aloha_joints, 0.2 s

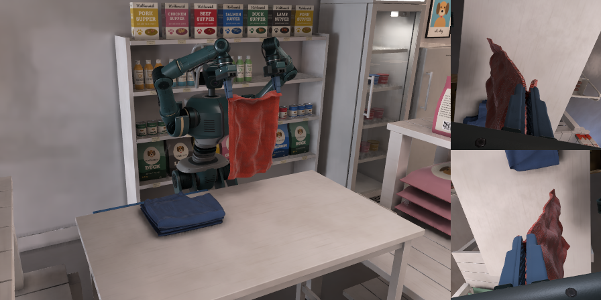R joints 146 24 -100 74 -58 105 -38, 434 -118 1388, 31 0 -95, -95 0 -31, 4. L joints 144 24 -97 74 -61 107 -38, 438 128 1389, 31 1 -95, 95 1 31, 4. Torso joints 429. Base. Camera 1907 -940 1723, -83 45 -33, 48 88 1
[2.516, 0.427, -1.695, 1.294, -1.057, 1.863, -0.657, 0.04, 2.548, 0.413, -1.744, 1.299, -1.007, 1.830, -0.665, 0.04, 0.429, 0.000, 0.000, 0.000]

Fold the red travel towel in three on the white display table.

[2.515, 0.426, -1.695, 1.293, -1.057, 1.863, -0.660, 0.00, 2.548, 0.413, -1.744, 1.298, -1.007, 1.830, -0.663, 0.00, 0.429, 0.002, 0.020, -0.006]
